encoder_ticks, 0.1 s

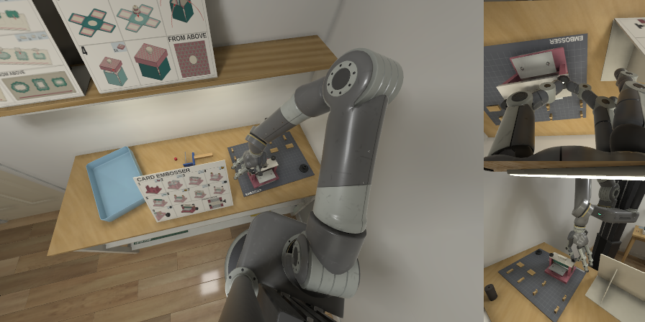R joints -10 45 30 122 -58 30 -47, 411 266 148, -1 1 -100, -48 88 1, 5, tips 0 -14 172, 30 98 175, 0 14 175, -30 104 173. Torso joints 928. Base. Head 20 61. Camera 1 180 979, 46 17 -87, 35 -94 0
1937,2557,2391,3434,1388,2393,1513,5,0,-14,172,30,98,175,0,14,175,-30,104,173,928,0,0,2048,2278,2738

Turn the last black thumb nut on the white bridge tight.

1937,2563,2386,3432,1385,2391,1512,0,0,-6,169,30,102,173,0,-5,167,-30,108,170,927,0,0,2048,2278,2738
